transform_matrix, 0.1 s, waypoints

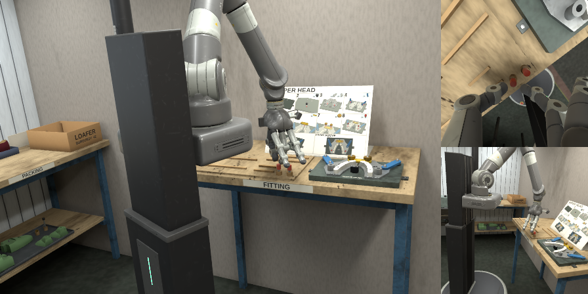R 438 101 75, -2 -4 -100, -34 -94 4, 24, tips 0 -26 175, 30 121 160, 0 22 177, -30 121 160. Base. Camera -561 -864 523, 59 76 -27, 77 -63 -9
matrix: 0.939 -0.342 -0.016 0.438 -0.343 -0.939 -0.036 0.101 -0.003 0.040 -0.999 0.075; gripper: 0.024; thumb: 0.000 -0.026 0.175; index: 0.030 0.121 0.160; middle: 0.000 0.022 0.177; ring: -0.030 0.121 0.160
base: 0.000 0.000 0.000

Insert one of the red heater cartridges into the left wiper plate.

matrix: 0.942 -0.335 -0.014 0.438 -0.336 -0.941 -0.036 0.101 -0.001 0.039 -0.999 0.061; gripper: 0.007; thumb: 0.000 -0.015 0.172; index: 0.030 0.122 0.160; middle: 0.000 0.007 0.172; ring: -0.030 0.122 0.160
base: 0.000 0.000 -0.001
